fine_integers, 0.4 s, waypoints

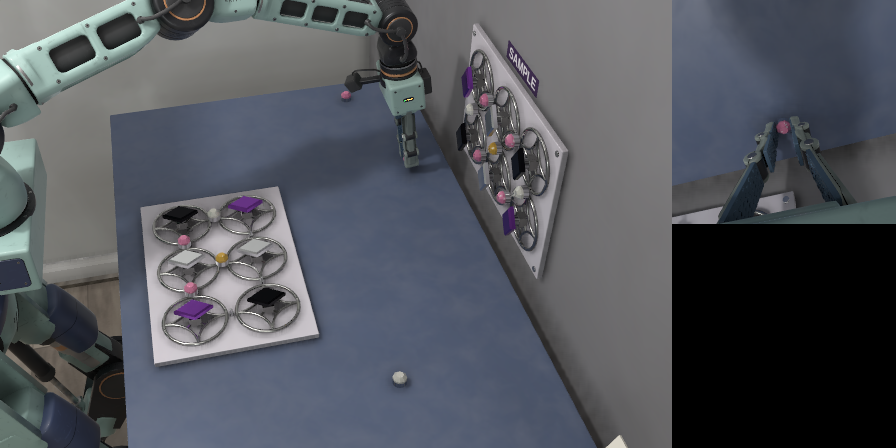R 733 179 36, 14 0 -99, 0 100 0, 20. Base. Camera 339 -1037 1010, 15 73 -67, 98 -22 -1
73297,17900,3572,-70,30044,59,2027,0,0,0

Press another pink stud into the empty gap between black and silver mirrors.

69312,14661,9188,-74,30036,54,1753,-18,-20,1
